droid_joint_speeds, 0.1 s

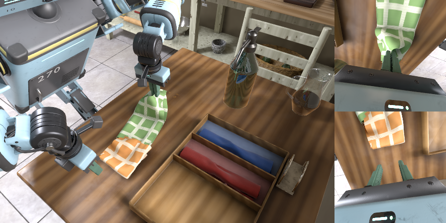R joints 138 51 -101 107 107 -75 -37, 509 -205 860, 0 26 -97, 100 2 0, 45. L joints 153 29 -116 113 -72 78 172, 457 142 857, -2 14 -99, -99 -12 0, 2. Torso joints 288. Base. Camera 905 -378 1446, -43 56 -71, 80 60 0

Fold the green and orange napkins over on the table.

[-0.01, 0.03, 0.00, -0.02, 0.01, 0.01, -0.05, 0.59, -0.01, -0.05, 0.01, -0.04, 0.01, 0.01, 0.01, 0.96, 0.000, 0.006, -0.044, 0.00]
